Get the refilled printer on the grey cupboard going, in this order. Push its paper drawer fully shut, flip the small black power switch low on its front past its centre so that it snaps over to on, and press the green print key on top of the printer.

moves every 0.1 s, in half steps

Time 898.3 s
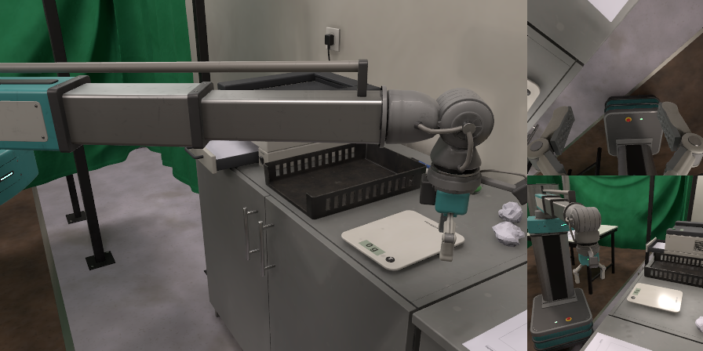C523 R561594407500600500471500404070e537545411

R501504501500500500460
R496504513500498500460
R480502531500496497460
R464502554500492497460
R451502571501490496460
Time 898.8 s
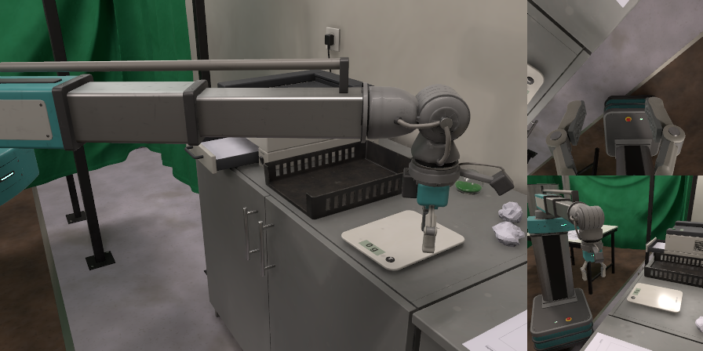C523 R555594415502600500475500403047e532545416

R447504581501490496460
R444502582501488496460
R445504583500488494467
R447504581501490493500
R445502583503488494500
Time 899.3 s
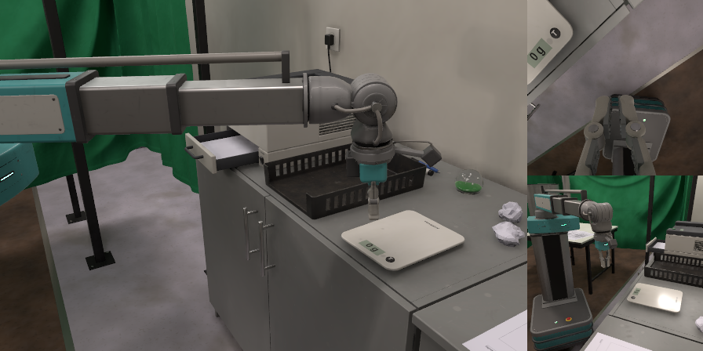C523 R539593437508600501485503401001e513545436

R445504583501488496500
R445504583501488496500
R445504583501488496500
R445502583501488496500
R445502583503490494500
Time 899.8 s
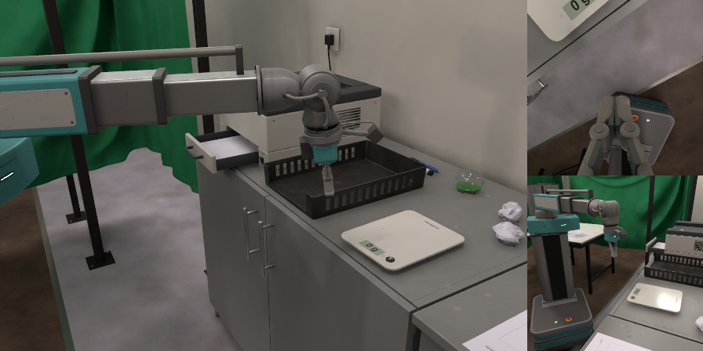C523 R523593460512599503497504400000e495545455

R445502583503490494500
R445502583501488496500
R444504584501488496500
R444502584501488496500
R444502584501488496500
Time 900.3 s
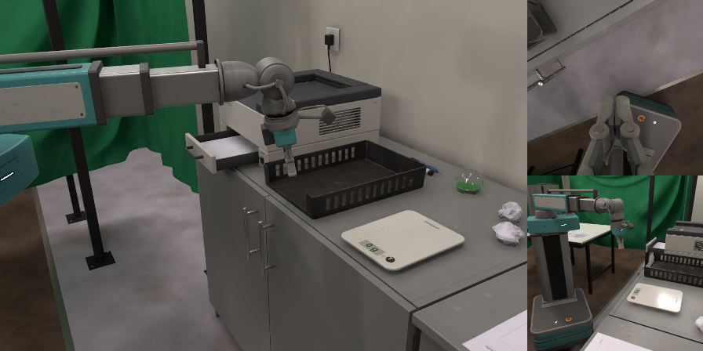C523 R507593483517598506508504400000e477545473

R444502584503488494500
R444502584503488494500
R444502584501488496500
R445504583501490496500
R445504583501490496500
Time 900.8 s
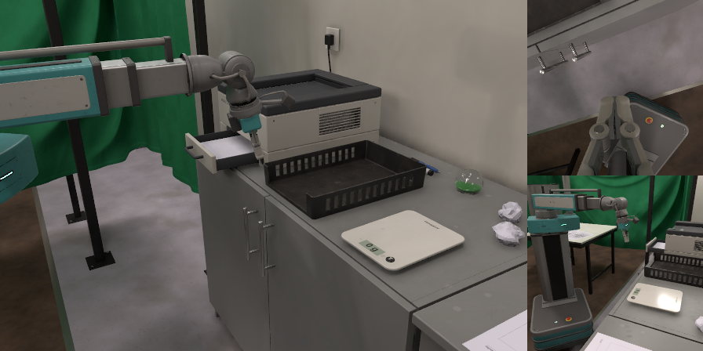C523 R490592507522597508519504402000e460545490

R447504581503488494500
R448506580504488496500
R445506583503488497500
R443504586501488496500
R443504586501488496500
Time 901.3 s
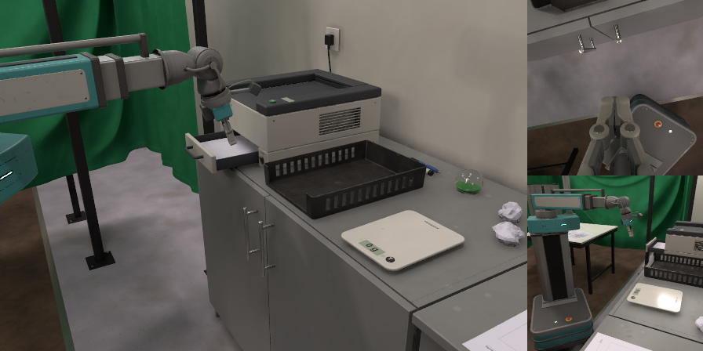C523 R474591530525596512530504405000e444545507

R443504586503488494500
R444504584503488494500
R444504584501488496500
R443504586501488496500
R441502587503488494500
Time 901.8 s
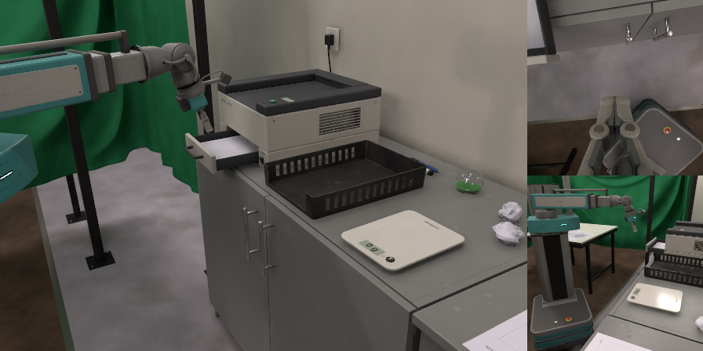C523 R457591553529594516541503409000e429545525

R441502587503488494500
R443502586501488496500
R443502586501488496500
R440502586501488496500
R440502586501488496500
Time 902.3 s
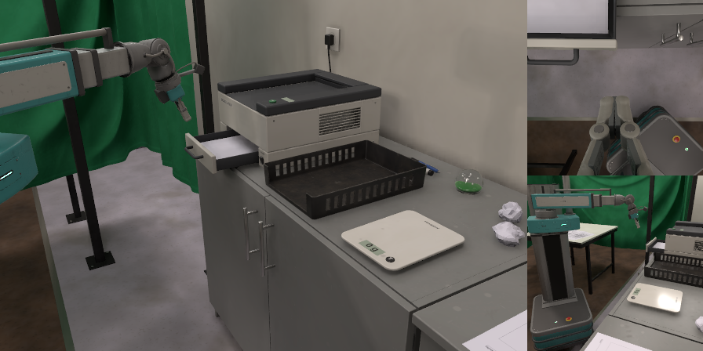C523 R440590577532593520551501414000e414545544

R443500586501488496500
R445500583501490496500
R447502579501490496500
R456502566503490497500
R468502549503492497500
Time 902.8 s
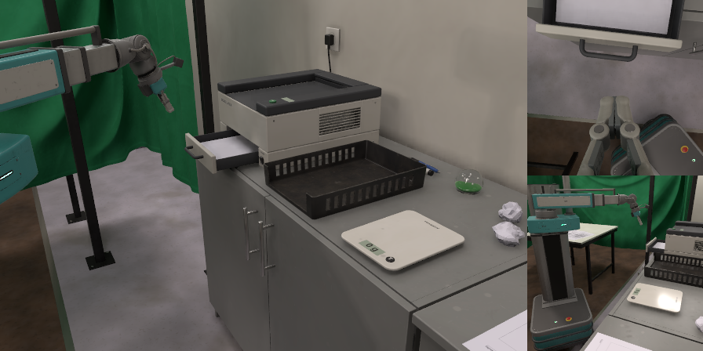C523 R425589598534591525559500419000e401545561

R481502529
hold
R501504501
hold
hold
R501506501
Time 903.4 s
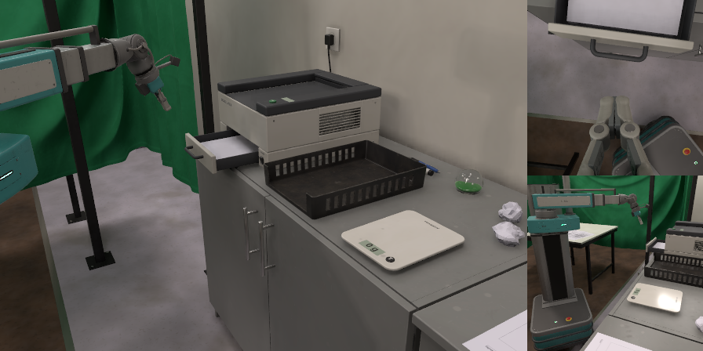C523 R423589600534591525560500420000e398545564

R503516500e492512503
R503528500e492524503
R503540500e492536503
R501550501e493542505
R501558501e496544507
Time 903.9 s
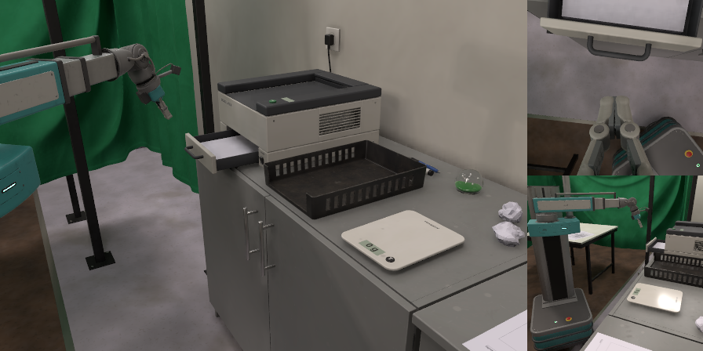C523 R423597600534591525560500420000e398553564

R503560500e496544507
R503558500e494542503
R503558500e493542505
R501556501e492544503
R501558501e493544505
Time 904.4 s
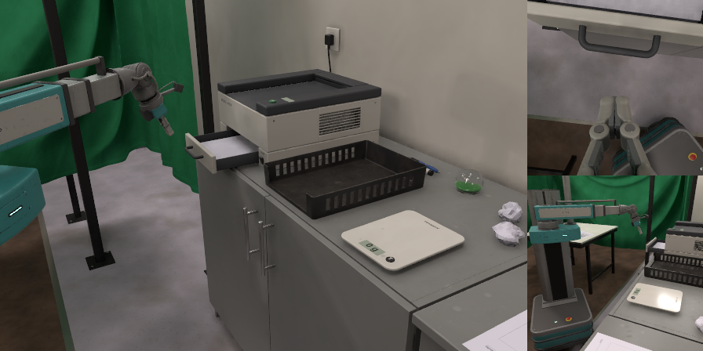C523 R423610600533591525560500420000e399565565

R503556500e492542503
R503558500e494544503
R503558500e493544505
R501558501e493544505
R501556501e492542503
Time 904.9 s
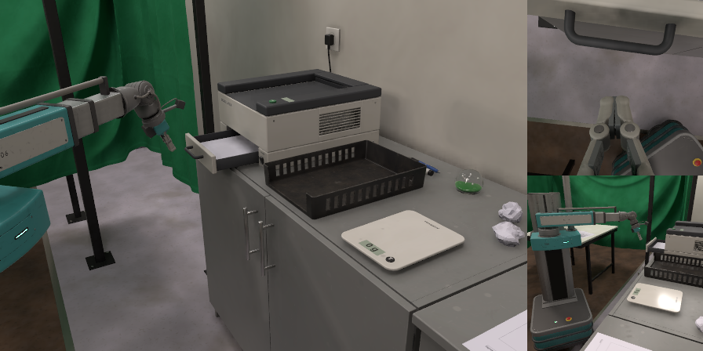C523 R423622600533591524560500420000e399578565

R503556500e493544502
R503550500e492542500
R503540500e487540499
R500524500e489524500
R500510500
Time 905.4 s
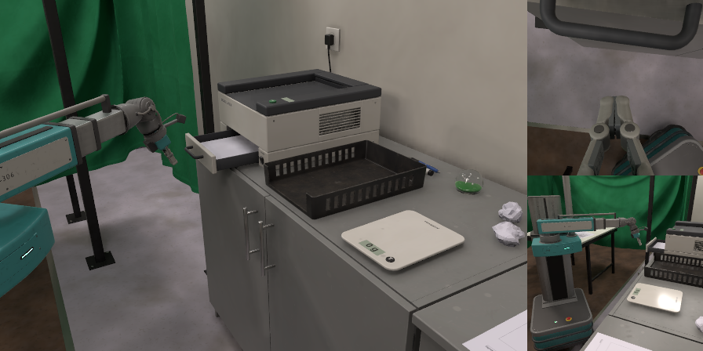C523 R423632600534591525560500420000e398588564

hold
hold
R527502512501504499500
R549500523503508497500
R558500529503508497500
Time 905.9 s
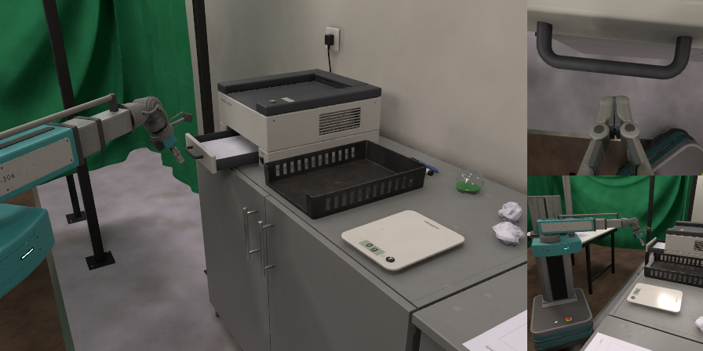C523 R430632604536590525557500418000e402588567

R556500527501510496500
R563502528501510499500
R569502534500510500500
R579502538500510500500
R587504542500510500500
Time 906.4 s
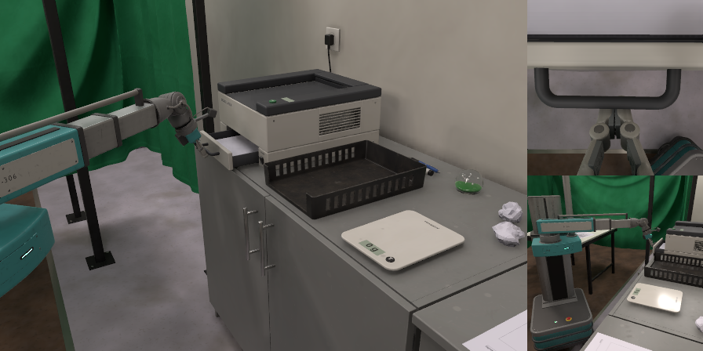C523 R448631613539589522549500413000e417588578

R589504542500510500500
R587504542500510500500
R572504534
R553504525
R537504515
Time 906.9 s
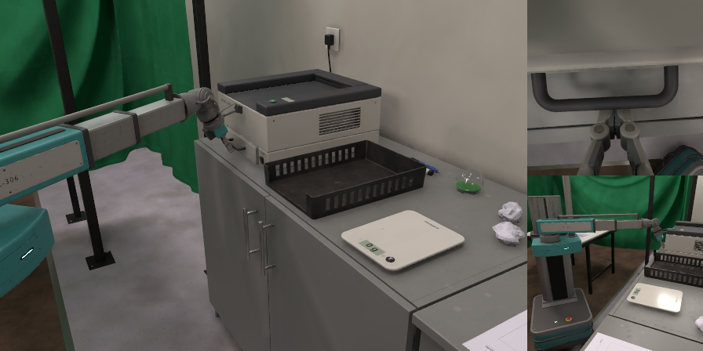C523 R467631622540589520544500410000e435588590

R526504510
R512504505
hold
hold
R502502491
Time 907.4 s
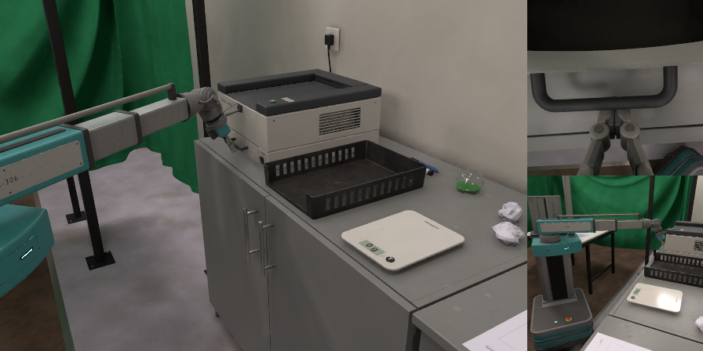C523 R468631622540589520544500410000e437588591

R496502475501500496500
R498500449501500496500
R509502435503500494500
R531500419504500493500
R543498412504500493500
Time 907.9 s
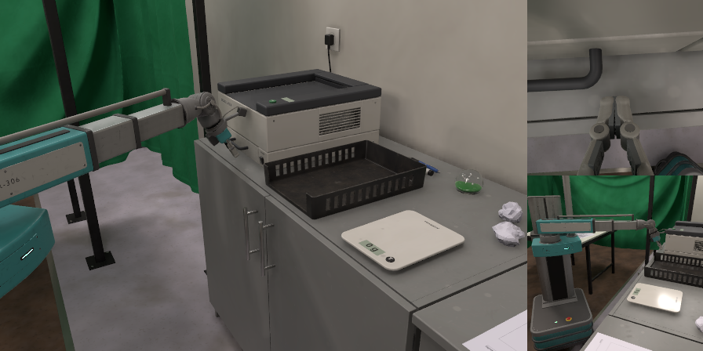C523 R472630605545587522544500410000e436588576

R553496413504500493500
R555496423504500493500
R549498441503500494500
R538500462501500496500
R523502481
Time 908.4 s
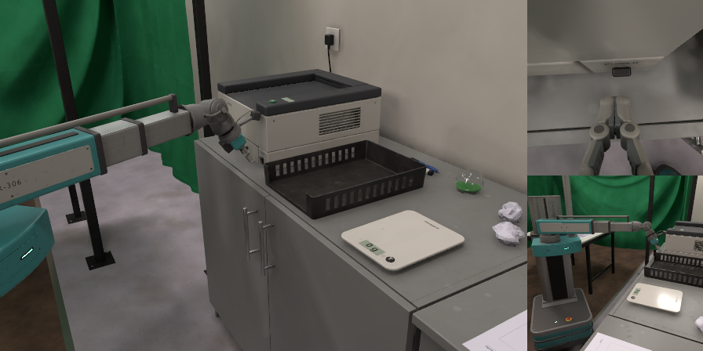C523 R484628589550583525544500410000e444588558

hold
hold
hold
hold
hold
R516508504
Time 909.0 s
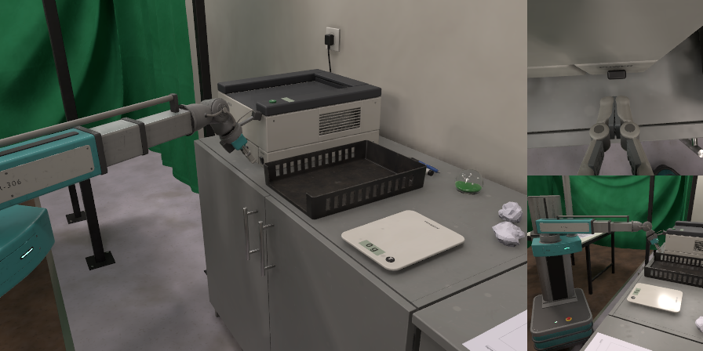C523 R485628589550583524544500410000e445588557

R529508507
R529508510
R522506509
R519506509
R519508509
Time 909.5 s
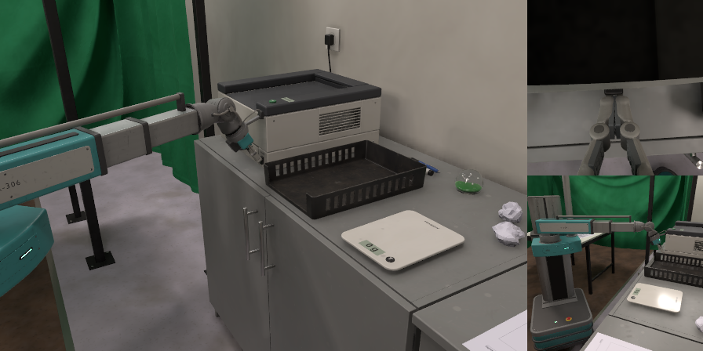C523 R488628590549584524544500410000e450588559

R513508507
R507508504
R491508498
R478508491
R480504490
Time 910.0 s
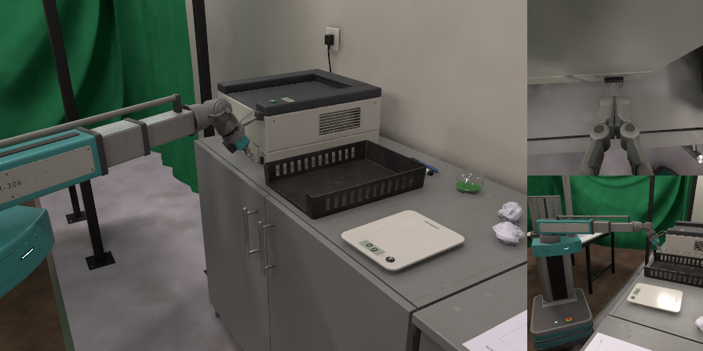C523 R485628588550583524544500410000e447588558

hold
hold
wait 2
R501500501e492494503
R501490501e492484503
R501478499e493472502
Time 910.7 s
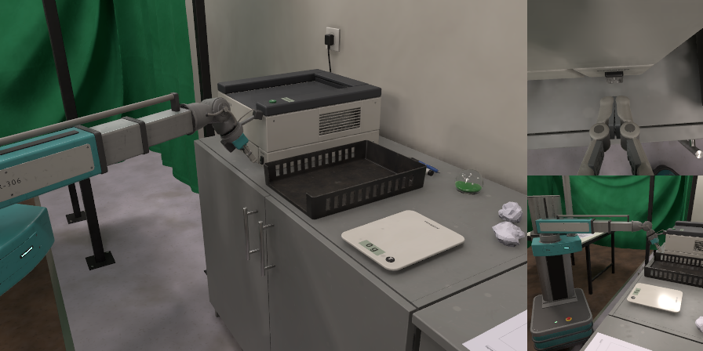C523 R485627588550583524544500410000e446587557

R501468499e492464500
R503458500e489458500
R501450501e486456501
R501450501e487456499
R503450500e489456500
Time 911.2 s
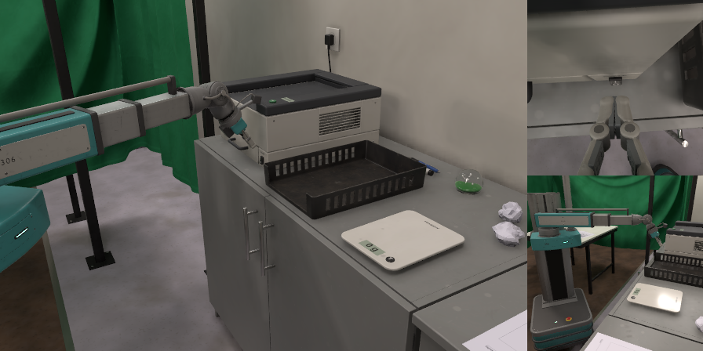C523 R485615588551582525544500410000e445575557

R503454500e492458500
R503456500e492458503
R501452501e490458502
R501454501e490458502
R503452500e490456502
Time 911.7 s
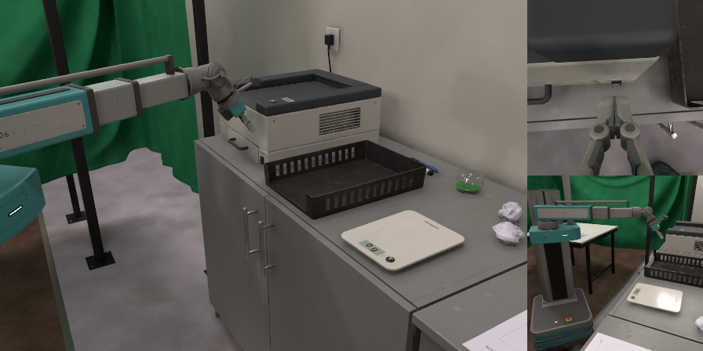C523 R485602588551582525544500410000e445563557

R503454500e490456502
R503454500e490456502
R501454501e490456502
R503454500e490456502
R503452500e490456502
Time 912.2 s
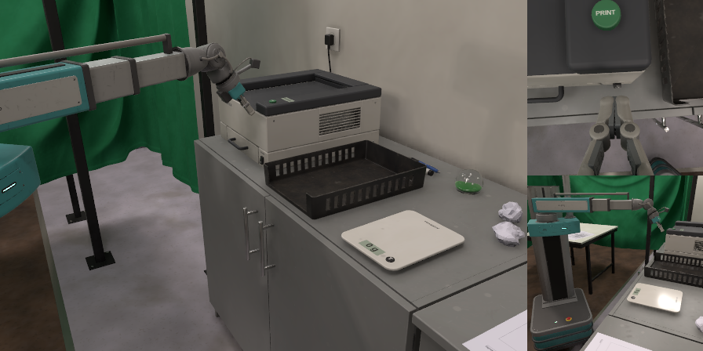C523 R485590588551583525544500410000e445550557

R503456500e490458502
R501464501e493458505
R501474501e495466506
R503490500e492482503
hold
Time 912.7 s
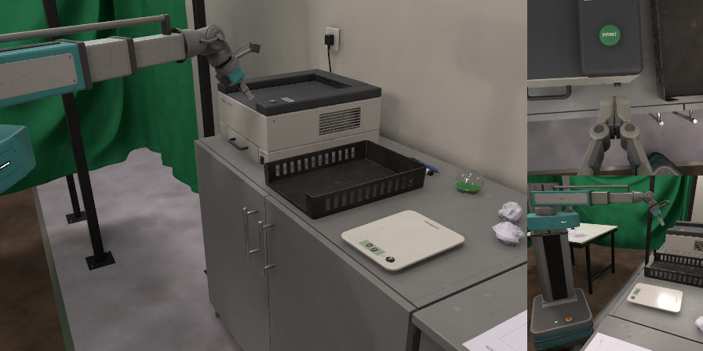C523 R485580588550583524544500410000e446540557

hold
hold
hold
R523502513501498499500
R546500524501496496500
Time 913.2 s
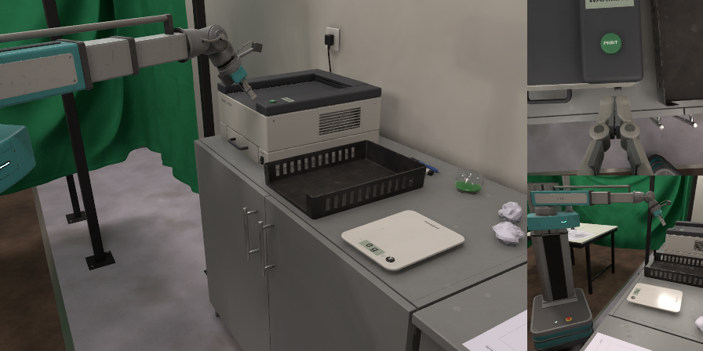C523 R488580590550583525545500411000e447540557

R562502533503494494500
R567500537504492496500
R556502530503494497500
R542504519
R520506510500498500500
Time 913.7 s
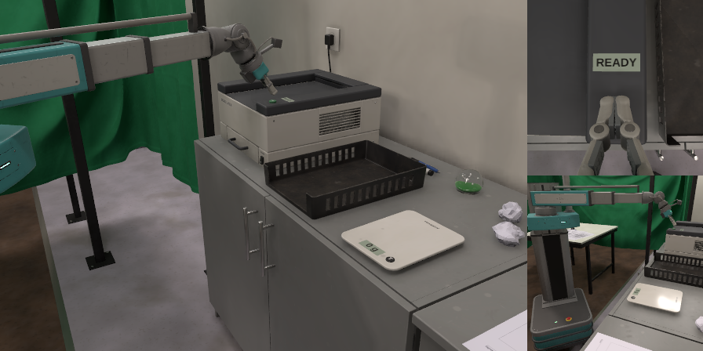C523 R502579597551581529549500413000e461541564

hold
hold
hold
hold
R503518500493500510500
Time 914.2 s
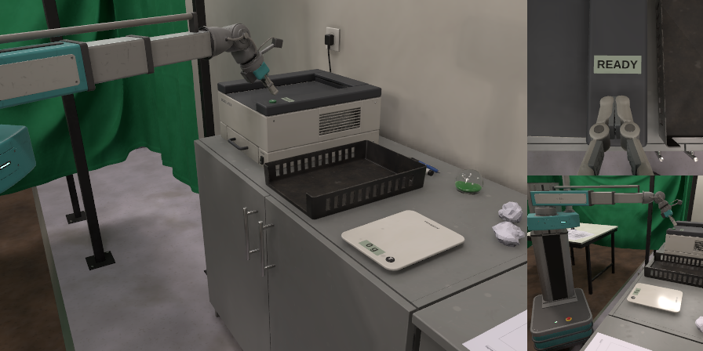C523 R502580597550582529550500413000e461541564

R504528501490500520500
R506528503488500522500
R504522501489500517500
R503518500492500514500
R504514501493500510500
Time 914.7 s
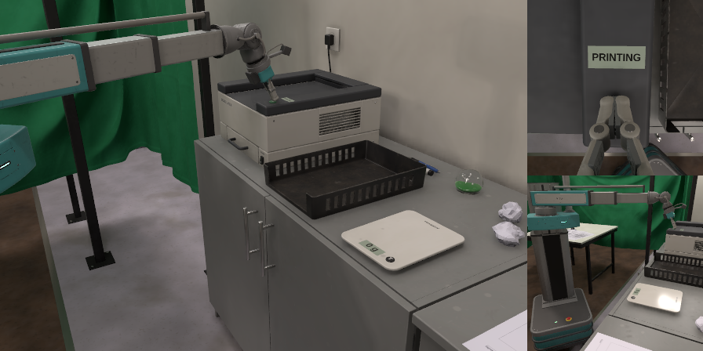C523 R502584597536591521550500413000e469541568

hold
R503510500
R503510500500500503500
hold
hold
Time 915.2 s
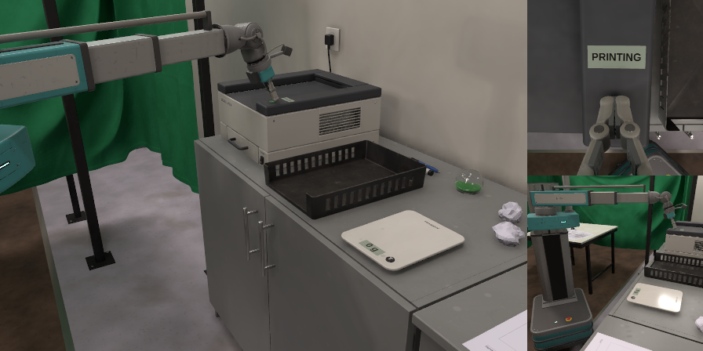C523 R502584597535591520550500413000e470541569

R501498499507500487500
R494486495513500474540
R474480481515498475540
R452484467512496481540
R436494452507496490540
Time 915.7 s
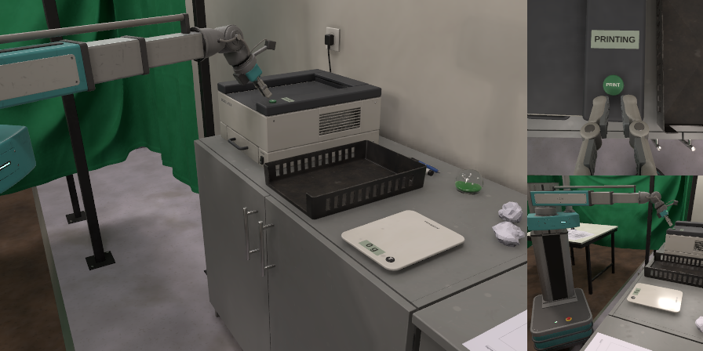C523 R494580592550581530551500414014e457541560

R425504439501496499540
R424514438496496507540
R430520441491496513540
R446522453491496513534
R462518465492496512500
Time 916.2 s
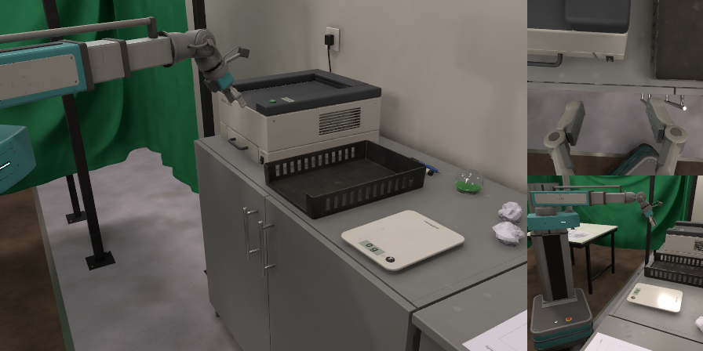C523 R476582577543586527555500416058e440541545

R482512481495496509500
R497508494
hold
hold
hold
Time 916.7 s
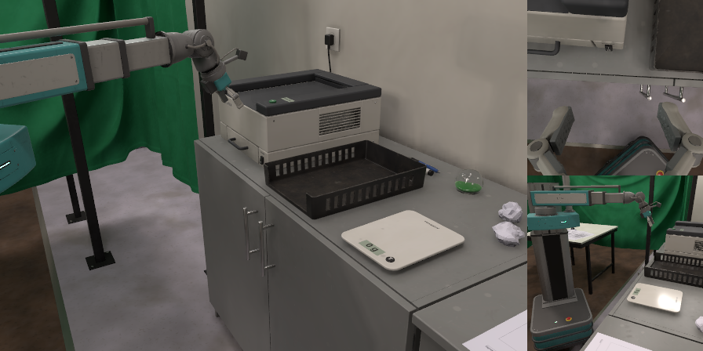C523 R474583575540588527556500417070e439540543

hold
hold
hold
hold
hold
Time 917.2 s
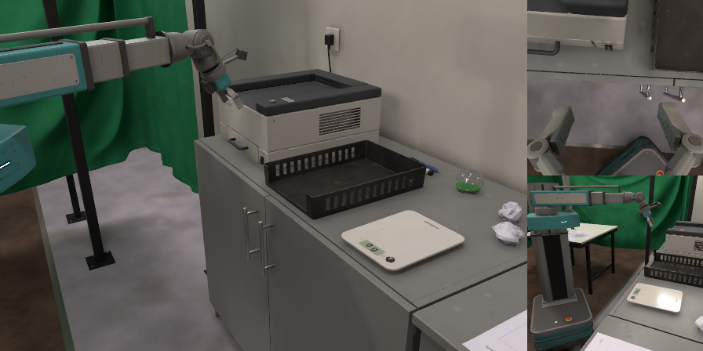C523 R474583575540588527556500417070e439540543

hold
hold
hold
hold
hold
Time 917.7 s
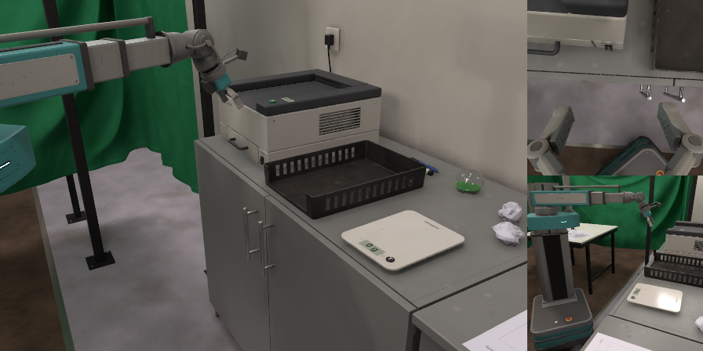C523 R474583575540588527556500417070e439540543

done
